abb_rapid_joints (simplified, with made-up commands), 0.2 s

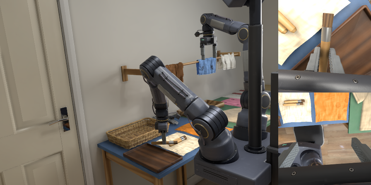R joints -73 19 -88 64 -1 110 -14, 378 -288 513, 0 0 -100, 0 -100 0, 110. L joints -4 47 15 105 -45 45 -87, 442 88 73, 0 0 -100, -66 75 0, 18. Torso joints 523. Base. Camera -471 996 631, 75 -63 -20, -65 -75 -9
T_ROB_R: MoveAbsJ [-72.9,18.6,-87.9,64.2,-0.9,110.0,-14.5], v10, fine, tool0;
T_ROB_R: g_MoveTo 110.0;
T_ROB_L: MoveAbsJ [-4.5,46.9,14.6,104.7,-44.8,44.8,-87.2], v10, fine, tool0;
T_ROB_L: g_MoveTo 18.4;
Set_torso [523.5];
Set_base [0.0,0.0,0.0];

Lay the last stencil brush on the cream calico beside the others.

T_ROB_L: MoveAbsJ [-9.2,49.6,13.4,100.6,-42.1,46.1,-77.5], v200, fine, tool0;
T_ROB_L: g_MoveTo 15.5;
Set_base [0.0,-0.2,0.0];
